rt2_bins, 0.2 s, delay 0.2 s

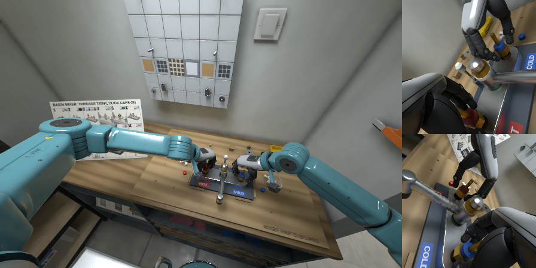R 468 -73 81, -1 -1 -100, 50 87 -2, 31, tips 16 24 124, 24 70 126, 6 70 125. L 468 80 81, -1 1 -100, -84 53 1, 32, tips 15 -23 125, 24 -70 125, 6 -70 126. Base. Camera 146 20 577, 72 18 -67, 24 -97 0

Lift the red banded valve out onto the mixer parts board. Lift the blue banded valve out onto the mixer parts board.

0 128 128 128 128 128 72 165 128 128 128 128 128 128 128 128 128 128 129 128 127 128 79 167 128 128 128 128 128 128 128 128 128 128 128 128
